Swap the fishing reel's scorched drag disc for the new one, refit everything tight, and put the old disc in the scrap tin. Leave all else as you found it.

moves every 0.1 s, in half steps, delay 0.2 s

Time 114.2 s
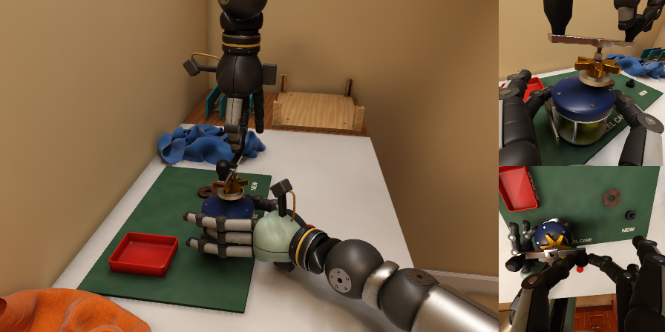C526 R495572415500600499520501598014t500483644i523577645m500515646r477578645e560475443 L492595396427507568569500573080t500552645i523423645m500454647r477423645e588583284

R496500501
R496500501
R499500498
R505502497
R508502497
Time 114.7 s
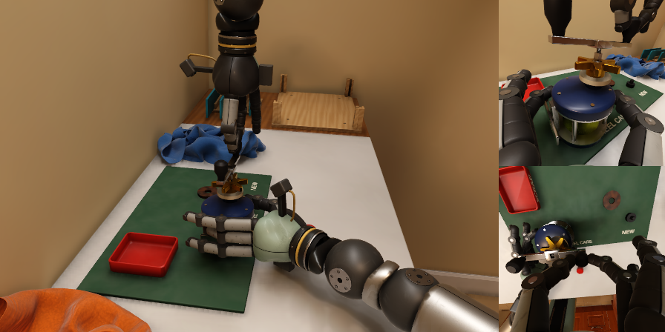C526 R494572415500600499520501598014t500483644i523577645m500515646r477578645e559475442 L492595396427507568568500573080t500552645i523423645m500454647r477423645e588583284

R506502498
R503504498
R501504497
R501502497
hold
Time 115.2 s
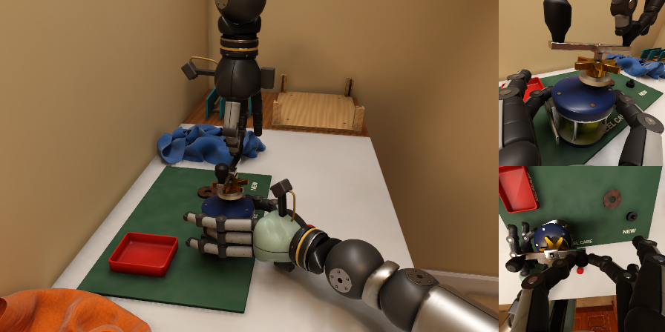C526 R494574414500600499520501598014t500483644i523577645m500515646r477578645e559476442 L492595396427507568569500573080t500552645i523423645m500454647r477423645e588583284

hold
R504492499
R503488501
R503484501
R502484499
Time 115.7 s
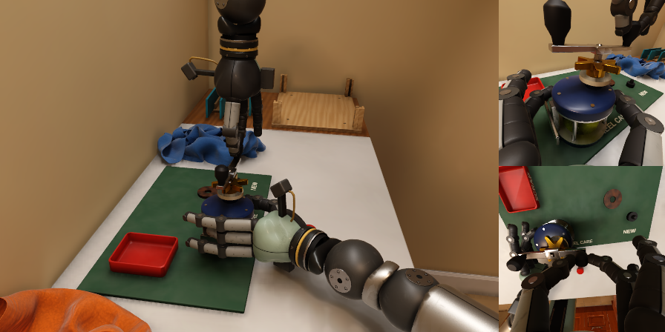C526 R495573414500600499520501598014t500483645i523577645m500515645r477578645e559476442 L492595396427507568569500573080t500552645i523423645m500454647r477423645e588583284

R504492499
R507500500
hold
R502500499
R497500499
